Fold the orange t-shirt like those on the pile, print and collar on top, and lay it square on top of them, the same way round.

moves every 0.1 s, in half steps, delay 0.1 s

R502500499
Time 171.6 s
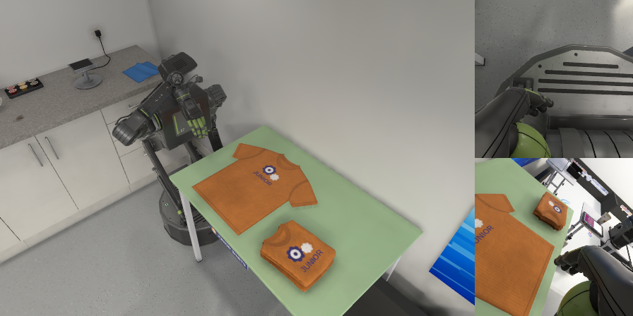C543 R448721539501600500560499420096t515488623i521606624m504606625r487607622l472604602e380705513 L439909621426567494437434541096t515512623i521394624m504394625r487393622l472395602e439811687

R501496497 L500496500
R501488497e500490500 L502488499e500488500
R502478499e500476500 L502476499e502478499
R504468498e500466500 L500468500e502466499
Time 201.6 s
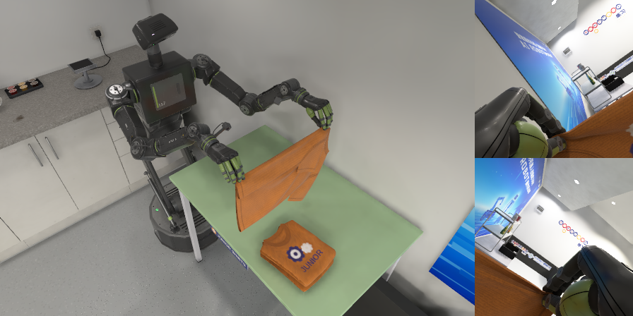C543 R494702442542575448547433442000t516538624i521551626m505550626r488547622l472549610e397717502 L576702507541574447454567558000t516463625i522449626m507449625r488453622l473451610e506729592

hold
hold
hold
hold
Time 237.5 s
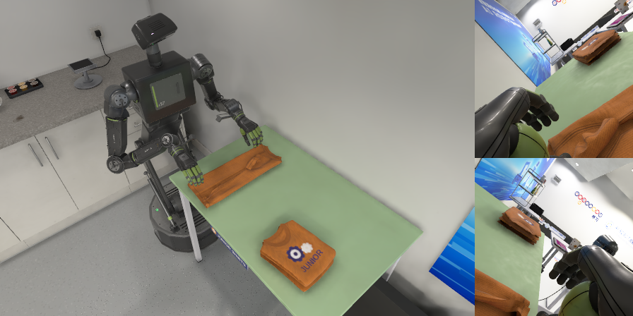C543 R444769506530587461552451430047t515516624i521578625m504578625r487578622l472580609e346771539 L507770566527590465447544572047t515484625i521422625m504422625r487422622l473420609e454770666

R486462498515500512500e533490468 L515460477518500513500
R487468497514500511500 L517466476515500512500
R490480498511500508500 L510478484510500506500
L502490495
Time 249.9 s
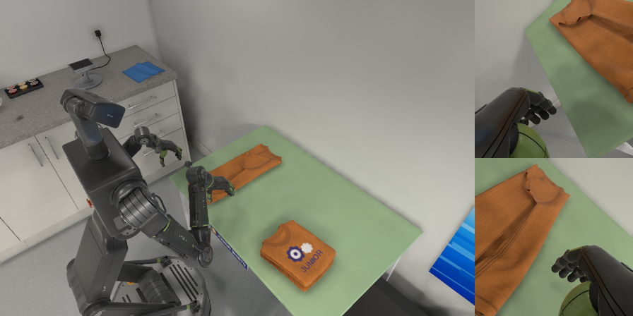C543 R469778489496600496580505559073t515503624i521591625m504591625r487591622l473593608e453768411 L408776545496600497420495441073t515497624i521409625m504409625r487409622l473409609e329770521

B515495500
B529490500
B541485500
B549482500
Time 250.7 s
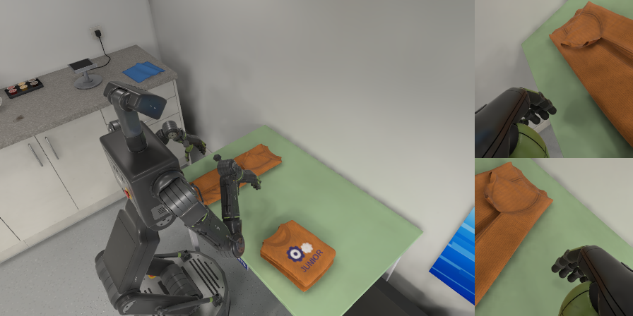C543 R500778499496600496580505559073t515503624i521591625m504591625r487591622l473593608e481768419 L439777555495600497420494441073t515497624i521409625m504409625r487409622l473409609e357770529

B511496500
hold
hold
hold
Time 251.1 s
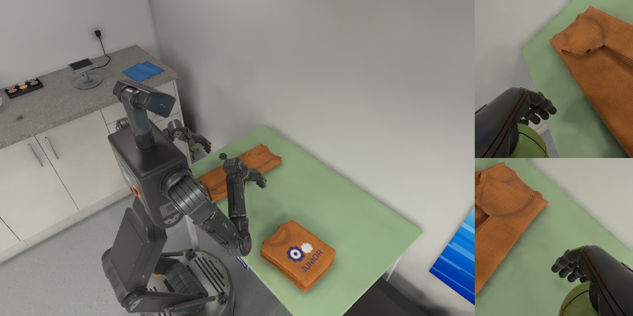C543 R503778499496600497580505559073t515503624i521591625m504591625r487591622l473593608e488769421 L442776555496600497420495441073t515497624i521409625m504409625r487409622l473409609e364770531

hold
hold
hold
hold
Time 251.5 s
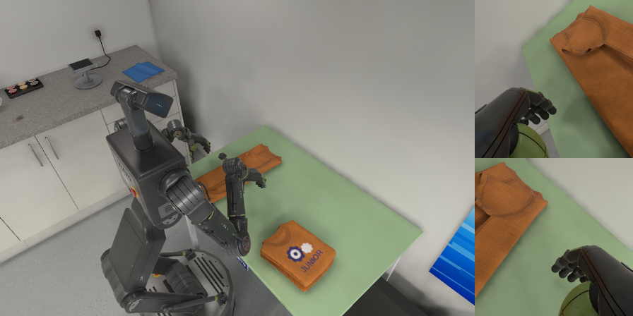C543 R503778500496600496580505559073t515503624i521591625m504591625r487591622l473593608e487768421 L443776556496600497420495441073t515497624i521409625m504409625r487409622l473409609e364770531

hold
R503498505503498501500t500506500i500493500m500495500r500495500l500494501 L508498503499502498500t500496500i500505500m500505500r500504500l500504501
R508498516504498500500t500513500i500486500m500488500r500488500l500484501 L522498509498502496500t500488500i500513500m500512500r500511500l500512500
R516498528507496501500t500513500m500488500r500488500l500485501 L536498513497504495500i500513500m500512500r500511500
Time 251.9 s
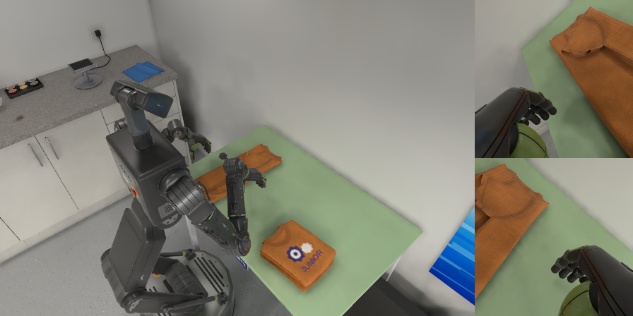C543 R504778501496600497580505560067t515505624i521587625m504588625r487589622l473589609e488768422 L444776556496600497419495441069t515496625i521412625m504411625r487411622l473413610e365770531

R520498535508494503500t500512500i500487500m500488500r500488500l500487500 L545498518496504493500t500489500i500512500m500512500r500512500
R526498543510494502500t500510500i500496500m500489500r500490500l500495500 L556498521495506491500t500490500m500511500r500511500l499506499
R530496550513494503500i500496500m500495500r500495500l500496500 L565498526495508489500t500491500i500505500m500505500r500505500
R531498552513494503500t500502500i500497500m500496500r500496500 L565500527495506489500t500497500i500505500m500505500r500505500
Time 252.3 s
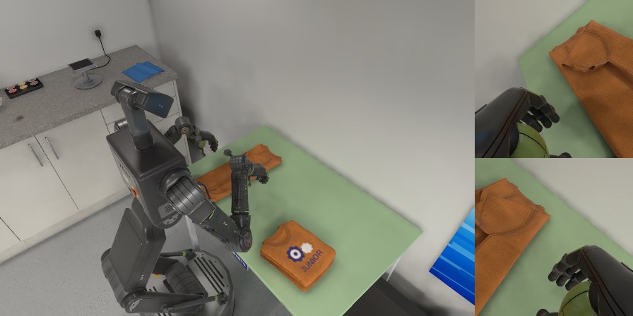C543 R509778510495600503577502564038t515520624i521574625m504573625r487574622l473574609e489767425 L455776561502600494417498445041t515482625i521426625m504427625r487426622l472424609e372771535

R530498550513494503500t500498500i501500500m500499500 L565500527495506491500t500497500
R530496550510494502500t500507499i500496500m500496500 L566498525495506491500t500493498i500504499m500503499
R530496550510494502500t500502500i500498500m500499500 L566498525495504491500t500498500i500501500m500501500
R530498550510494502500t500510498i500495499m500498499e522482525 L565498527498504492500
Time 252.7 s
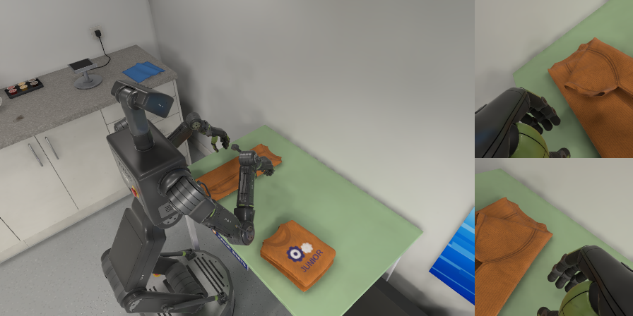C543 R516778522492599511574499567032t515524624i521571625m504570625r487571622l473573609e491765431 L471777567508599489414501449030t515475624i521431625m504430625r487429622l472427609e384770540

R532498549509496500500t500498500i500500501m500501500e535472520 L565498527498504492500
R534498550507498501500e539468523 L566500525496504493500
R533498548505498502500i500502501e538464526 L567500526497504495500
R532496549504498500500t500498501e528468533 L565500527500502496500
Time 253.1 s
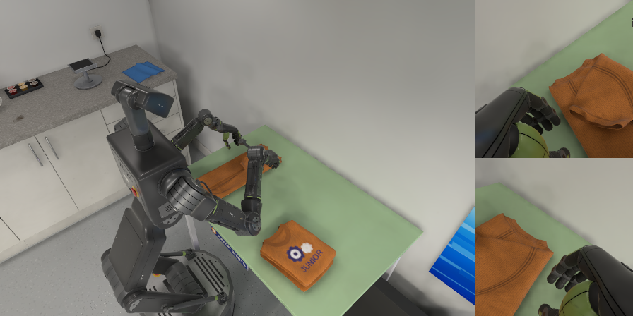C543 R523778534490598516572496570031t515524624i521570626m504570625r487571622l473573609e498760437 L486777573512598486413504452032t515477625i521430625m504430625r487429622l472427609e395768544

R534496550 L565500527500500496500
R533504548 L565504526
R533512546 L565506526
R532520545 L564516524
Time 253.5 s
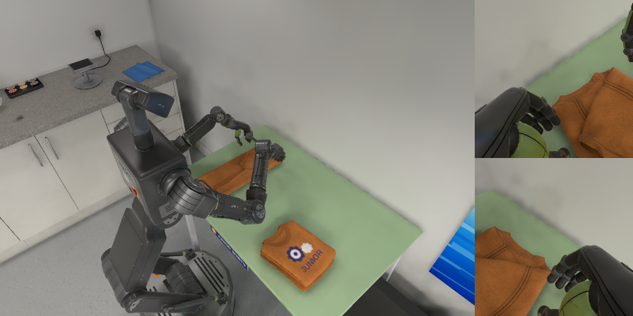C543 R530779545490598517571495570032t515523625i521571626m504570625r487571622l473573609e502754446 L501778580514598485412505452032t515477625i521430625m504430625r487429622l472427609e407763547

R532524540 L559526524e539470520
R526526534 L550530519e531470520
R521524528 L538526517e524474517
R517516520502500499500 L530520510e521480514
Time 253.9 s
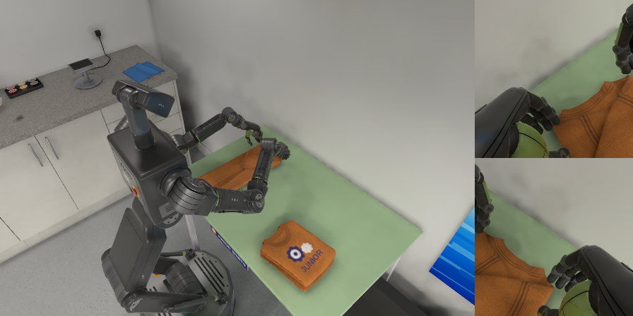C543 R537785554490598517571495570032t515523625i521571626m504570625r487571622l473573609e501749455 L513784585513598485412505452032t515477625i521430625m504430625r487429622l472427609e417757551

R511510512 L520514508e515484512
R505504504 L508504503
R500500500 L502498499
hold
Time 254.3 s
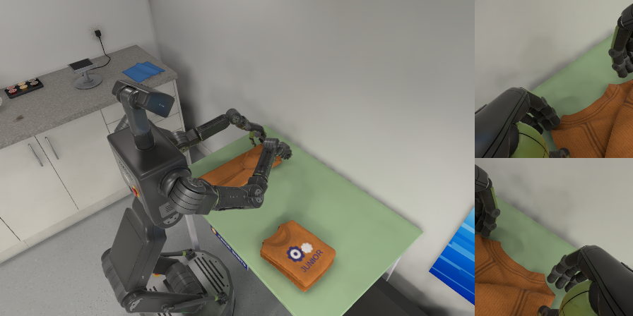C543 R539787557490598517571495570032t515523625i521571626m504570625r487571622l473573609e501747459 L517787587514598486412505452032t515477625i521430625m504430625r487429622l472427609e420754553

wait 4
R498496496
hold
hold
hold
R496506497 L497506495500502500500
R494516496 L496514493
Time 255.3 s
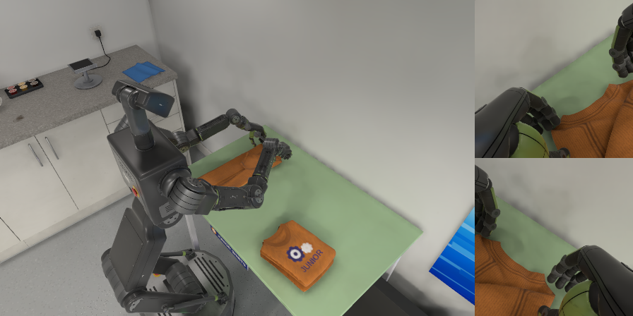C543 R539787557490598517571495570032t515523625i521571626m504570625r487571622l473573609e501747458 L517787587514598486412506452032t515477625i521430625m504430625r487429622l472427609e420754553

R492520497500502500500 L496518493
R492516497 L496514493
R495508498 L497506495
hold
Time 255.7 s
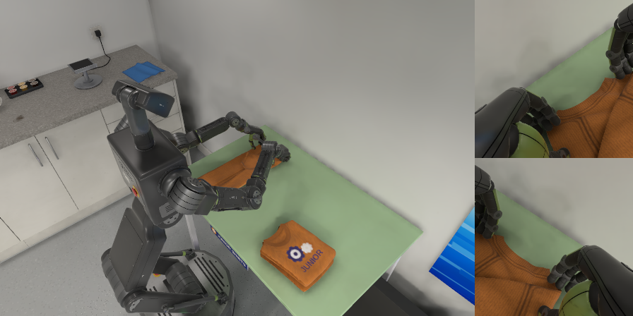C543 R538792557490598517572495569032t515523625i521571626m504570625r487571622l473573609e499748458 L516791586514598485412505453032t515477625i521430625m504430625r487429622l472427609e419755552

L499498498
hold
R499498498
R499504498 L500504496
R497510499 L500510496
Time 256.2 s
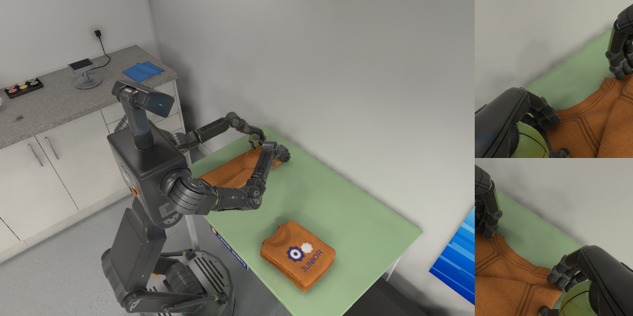C543 R538792557490598517572495569032t515523625i521571626m504570625r487571622l473573609e499748458 L516791586514598486412505453032t515477625i521430625m504430625r487429622l472427609e419755552

R497512499 L500512496
R497510499 L501510497
R497510499 L500510496m500499500
hold
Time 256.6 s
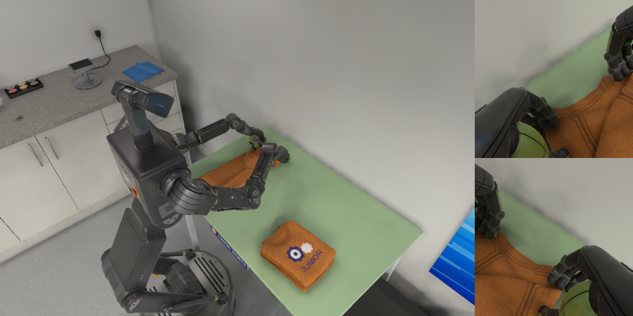C543 R537794557490598517572495570032t515524624i521571626m504570625r487571622l473573609e499749459 L517793585514598486412506453032t515477625i521430625m504431625r487429622l472427609e419755551

Rt500499500 Lm499498501
L499510498
R499508498
hold
hold
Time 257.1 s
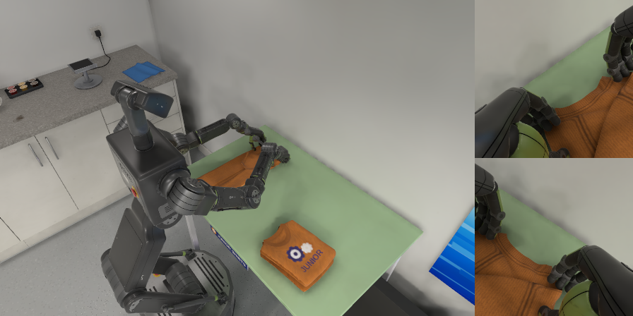C543 R537794557490598517572495570032t515523624i521571626m504570625r487571622l473573609e499748459 L517793585514598486412506453032t515477624i521430625m504430625r487429622l472427609e419755551

R499506498t500504500i500494500m500495500r500495500l500495500 Lt500495500i500505500m500505500r500506500l500505500
hold
Ri500494500m500495500r500495500l500495500 L497508499t500495500r500506500l500505500
R499508498t500504500i500493500m500495500r500495500l500495500 Lt500495500i500505500m500505500r500506500l501505500
Ri500494500m500495500r500495500l500495500 L496508497t500495500i500505500m500505500r500506500l501505500
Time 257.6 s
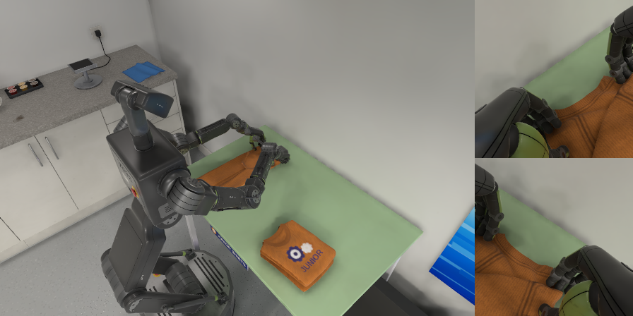C543 R537794557490598517572495570024t515526624i521565626m504566625r487566622l472568609e499748460 L517793585514598486412506453024t515474625i521435625m504434625r487435622l472432609e419755551

Rt500504500i500493500m500495500r500495500l500495500 Lt500495500r500506500l500505500
Rt499504500i500493499m500495500r500495500l500495500 Lt500495500i500505500m500505500r500506499l500504500
Rt499505500i500493500m500494500r500495500l500495500 Lt499494500i500505500m500505500r500506499l500504500
Rt499505500i500494500m500494500r500495500l500495500 Lt499494499i500505500r500506500l500505500
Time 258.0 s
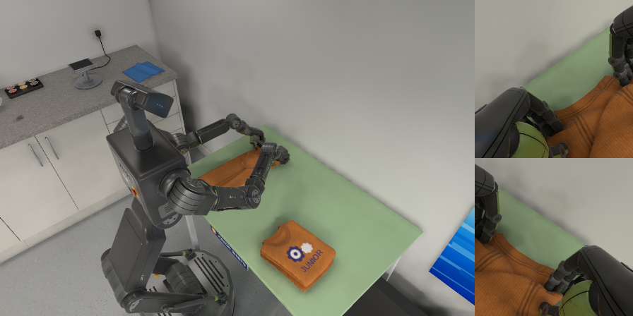C543 R537794557490598517572495570015t516528624i521556626m504561626r487560622l472561609e499748460 L517793585514598486412506453015t516470625i521440625m504439625r487443622l472438609e419755551

Rt499506500i500494500m500494500r500494500l500495500 Lt499493499i500505500m500505500r500505500
Rt499506500i500493499m500494500r500494500l500495500 Lt499493499i500505500m500505500r500505500l500505500
Rt499507499m500493499r500494500l500495500 Li500506500m500505500r500506500l500505500
Rt499503500m500493499r500494500l500495500 Lt499494500i500506500m500505500l500505500
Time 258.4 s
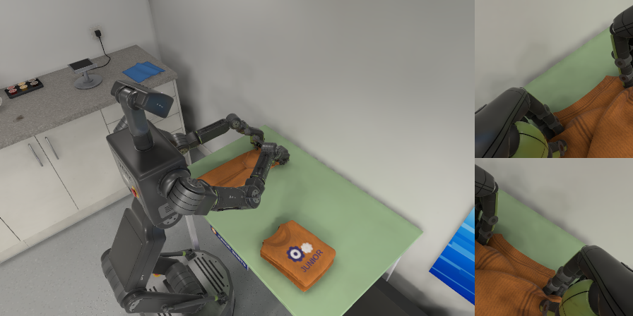C543 R537794557490598518572495570006t516532625i521549625m504555627r487553622l472555609e499748460 L517793585514598486412506453006t516466625i521446626m504444625r487449622l472443609e419755551

R498508496t499502499m500492498r500495500l500495500 L497510499t499499499i500507498m500500499l500505500
Rt500513497i499495498m501496498l501496500 Lt501482494i499510496m501505498l500505500
Rt502529489i498487494m501493495 Lt503466484i498518492m501509496
Rt504543479i497480489m501490493 Lt505455475i498524488m501513494
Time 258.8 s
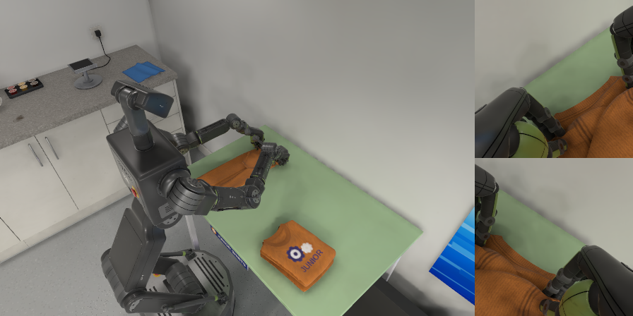C543 R537794558490598518572495570002t516532625i521547624m504550626r487548622l472550609e499748460 L517793585514598486412506453002t516464625i521450625m504447624r487453622l472449609e419755551

Rt505545475i497477487m501488493
hold
Rt505543476
hold
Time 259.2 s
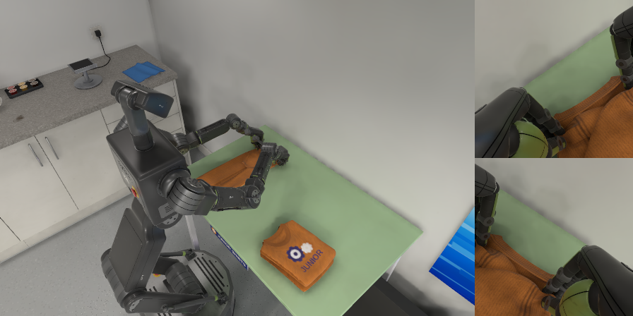C543 R537794558490598518572495570000t516536624i521549625m504547624r487547622l473549609e498748460 L517793585514598486412506453000t516462624i521449626m503449624r487453622l472451609e419755551

R500508496
hold
L496510497
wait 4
R501510497
hold
hold
R497500495 L496500500
R496490493 L493490499
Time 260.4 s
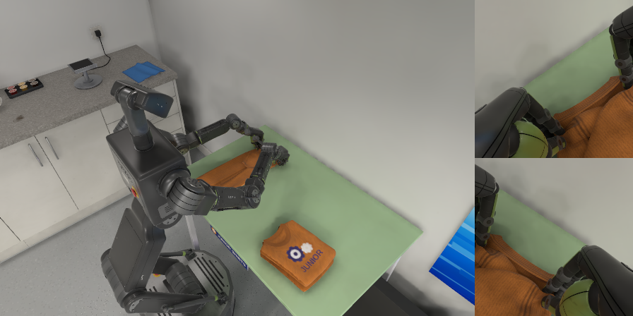C543 R537794558490598518572494570000t516537624i521549625m504548624r487547622l473549609e498748460 L517793585515598486412506453000t516462624i521448626m503449624r487453622l472451609e419755551

R496478493501500497500 L492478497
R494462492503500496500 L491462496503500496500
R489450488504500495500 L487450491504500495500
R486446485504500494500 L483446488504500495500
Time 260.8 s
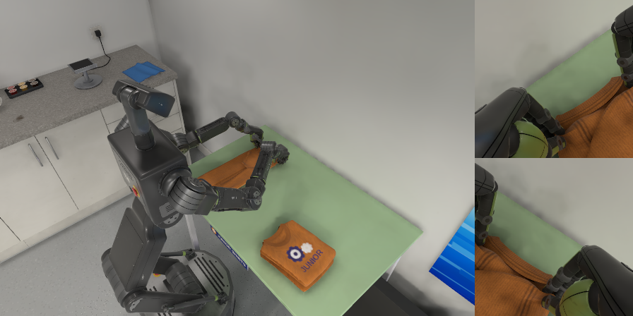C543 R537790557492598518572493570000t516537624i521549625m504548624r487547622l473549609e499749458 L516789585515598486412507453000t516462624i521448626m503449624r487453622l472451609e418756552

R483446484505500493500 L480446488505500493500
R480448483507500492500 L479448486507502492500
R476450483506500490500 L478450482506502490500
R475450481508500489500 L477450480508500489500
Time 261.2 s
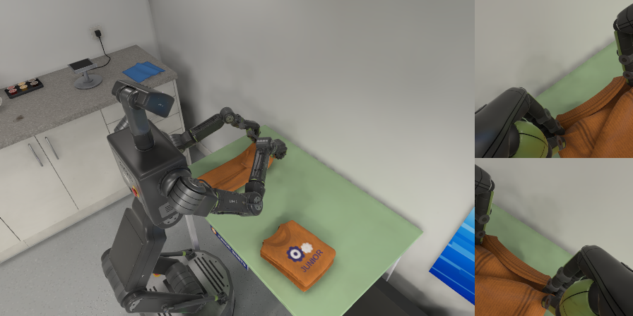C543 R533778554497597522571486569000t516537624i521549625m504548624r487547622l473549609e500752453 L512778583520598490412513454000t516462624i521448626m503449624r487453622l472451609e413758552

R474450480508500489500 L475452481508500489500
R474450480508500489500e515498477 L477450480508500489500
R478450482506500490500e527488477 L478450484506500490500
R480450483506500490500e519490484 L480450483506500490500
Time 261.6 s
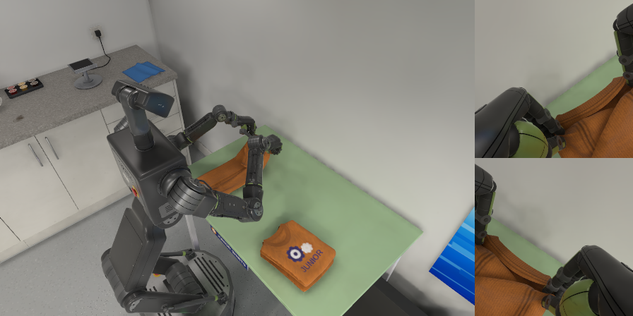C543 R528768550505596528570476568000t515537624i521549625m504548624r487547622l473549609e501754448 L507767579528596496414523455000t516461624i521448626m503449624r487453622l472451609e407760552

R480448483507498492500 L481448485506500490500
R480448483507498492500 L481446485507500492500
R481448485506500490500 L481448485507500492500
R479448486506500490500e518486495 L481448485507500492500
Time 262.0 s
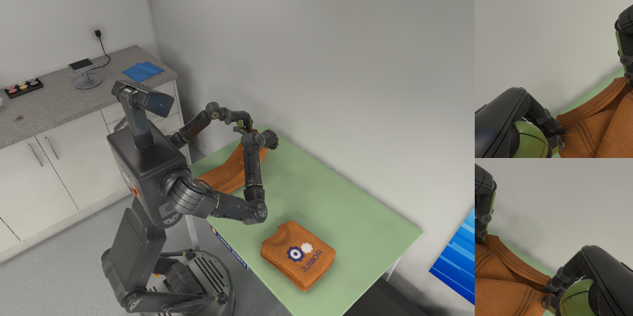C543 R524757547512594533567468567000t515537624i521549625m504548624r487547622l473549609e504752445 L503756576535594501416532456000t516461624i521448626m503449624r487453622l472451609e404761552

R481448485507500492500e528476493 L481448485507500492500
R483448484507500492500e522478495 L484448486506500490500
R484452486505500493500 L486452487504500491500
R487460488504500494500 L487460488504502494500
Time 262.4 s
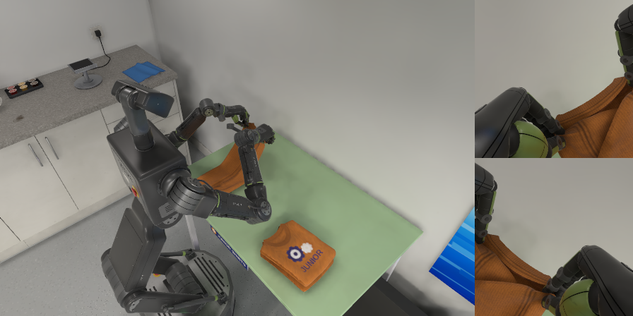C543 R521745545518591538565460565000t515537624i521549625m504548624r487547622l473549609e508749443 L500745573541591506419540458000t516461624i521448626m503449624r487453622l472451609e403761553

R489470492504500494500 L489470492504502495500
R493478495 L493478495
R495488496
R498494496 L498494496
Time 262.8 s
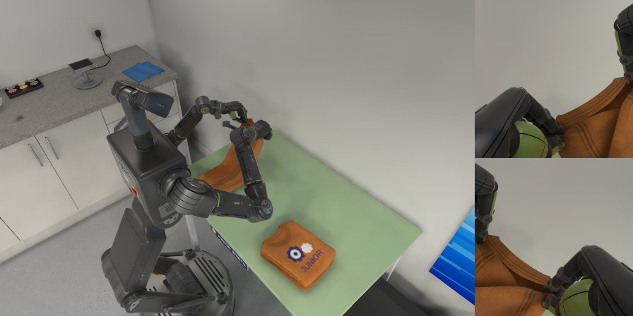C543 R519739543522589540563456563000t515537624i521549625m504548624r487547622l473549609e509747444 L498739572544589508420544459000t516461624i521448626m503449624r487453622l472451609e403760555

hold
hold
hold
hold
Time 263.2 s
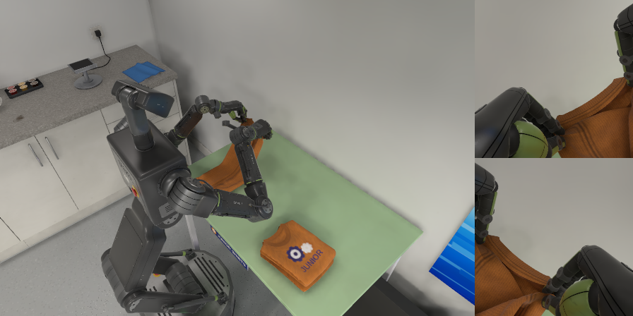C543 R518738543522589540563456564000t515537624i521549625m504548624r487547622l473549609e509747444 L498738572544589508420544459000t516461624i521448626m503449624r487453622l472451609e403760555

hold
hold
hold
hold
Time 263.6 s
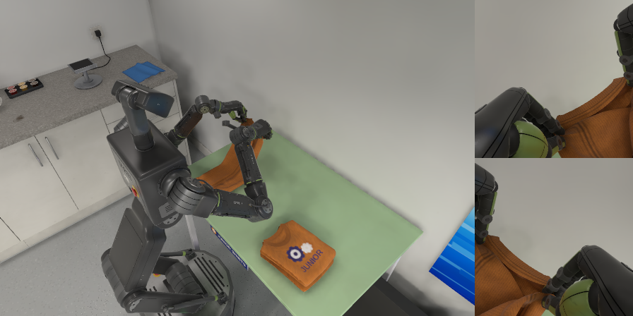C543 R518738543522589540563456564000t515537624i521549625m504548624r487547622l473549609e509747444 L498738572544589508420544459000t516461624i521448626m503449624r487453622l472451609e403760555

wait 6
R498490496502500499500 L498488496501498497500
R495480496503500496500 L497480495503498496500
R495470494504500495500 L495472494504500495500
R495466494504500495500 L495466494504500495500
R493458495504500494500 L492456493504500494500
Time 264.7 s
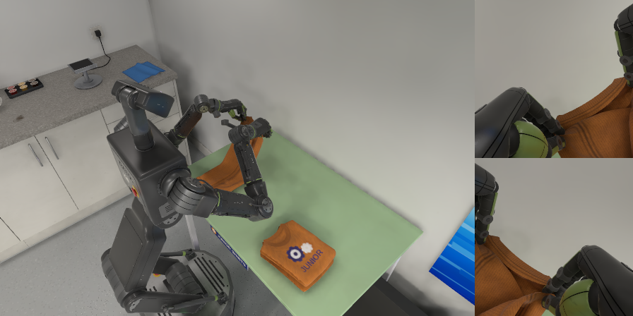C543 R518735543524588542562453563000t515537624i521549625m504548624r487547622l473549609e509747445 L497735571546588510421546460000t516461624i521448626m503449624r487453622l472451609e403759555

R492452493504500494500 L491450491505500493500
R491446491505500493500 L491446491505500493500
R491444491505500493500 L494446492505500493500
R494444492505500493500e515470512 L494444492505500493500
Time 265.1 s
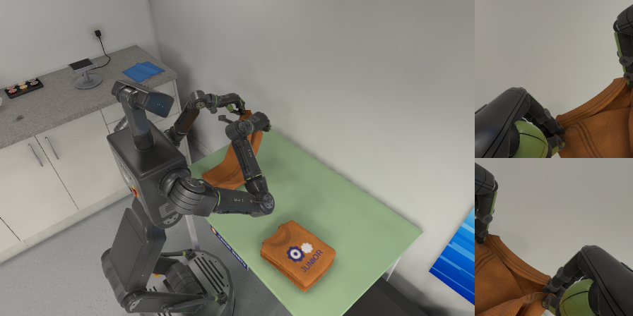C543 R517725542528585544560449561000t515537624i521549625m504548624r487547622l473549609e510743448 L496725570551585513423551461000t515461624i521448626m503449624r487453622l472451609e406756557

R495444494506500495500e524460508 L494442492505500493500
R495444494504500495500e528454506 L494444492504500494500i498526487
R495444494504500494500e521458510 L495444494504500494500
R495444496504500494500e514466513 L495442496505498493500
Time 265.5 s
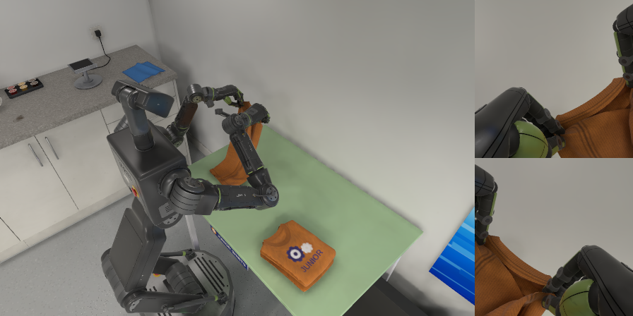C543 R516713541531582548558444559000t515537624i521549625m504548624r487547622l473549609e515735450 L495713569555582516426557463000t515461624i521448626m503449624r487453622l472451609e411752561

R495444496504500495500e510468515 L495442496506500495500
R497444495504500495500e515458508 L495442496504500495500
R497442495504500494500e520448503 L496442497504500494500
R497444495504500494500e516454505 L497444495504500494500
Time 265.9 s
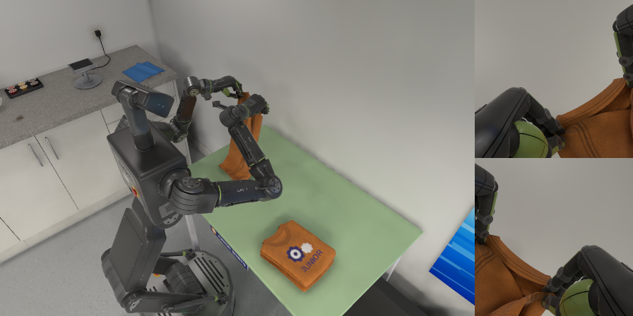C543 R515700540535579550555439557000t515537624i521549625m504548624r487547622l473549609e518726453 L494700569558579519429561465000t515461624i521448626m503449624r487453622l472451609e417745564

R498444496504500495500e508464512 L497444495504500495500
R498442496504500495500e505464513 L497442495504500495500
R498442496504500495500e511454504 L498442496503500496500
R495444496504500495500e514444497 L498444496502500495500
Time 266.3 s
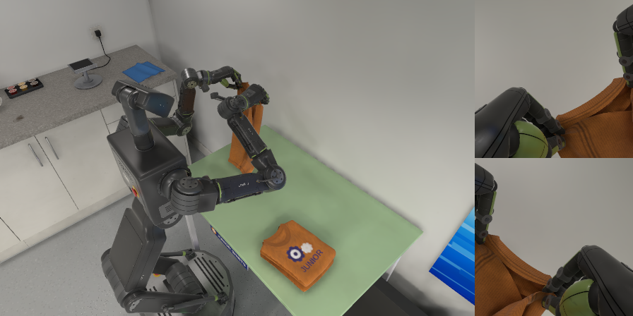C543 R515688540538576552553436556000t515537624i521549625m504548624r487547622l473549609e520717455 L494688569561576521431565467000t515461624i521448626m503449624r487453622l472451609e422737567

R497444495503500496500 L498444496504500494500
R498444496503500496500 L496444497
R498448496503500496500 L496446497503500496500
R498454496503500496500e505462497 L498454496
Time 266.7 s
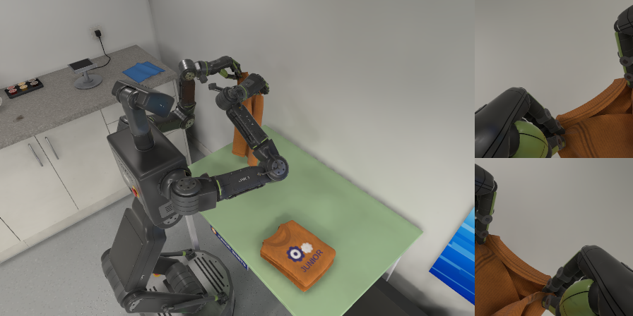C543 R515676540540574554551433554000t515537624i521549625m504548624r487547622l473549609e522706456 L494676568564574522433567468000t515461624i521448626m503449624r487453622l472451609e427727569

R498462496503500496500e508456489 L498462496
R500470496e508466489 L498470496502500499500
R498476496 L498476496
L498488496502500499500
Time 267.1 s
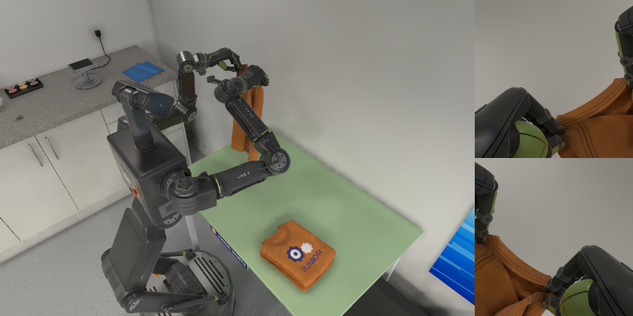C543 R515668540542572555549431553000t515537624i521549625m504548624r487547622l473549609e523698455 L494668569565573523434569469000t515461624i521448626m503449624r487453622l472451609e430720570

hold
R498498496
hold
hold
